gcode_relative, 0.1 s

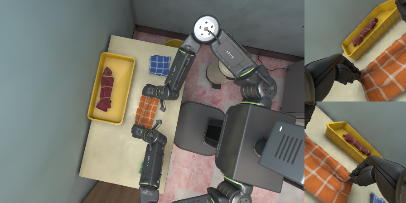R 493 -105 66, 0 0 -100, 100 1 0, 0, tips 12 33 105, 18 41 105, 4 42 106, -11 38 102, -23 40 92. L 493 83 66, 1 0 -100, -100 -1 -1, 0, tips 13 -36 105, 19 -44 106, 6 -42 105, -10 -38 102, -23 -40 92. Base. Camera 443 -5 995, 2 -7 -100, -96 -27 0

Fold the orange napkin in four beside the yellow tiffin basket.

T1 G91 G1 X4.0 Y0.4 Z-4.4 A0.1 B0.6 C0.1 S0.0
T2 G91 G1 X4.2 Y0.2 Z-5.2 A0.2 B0.6 C0.0 S0.0
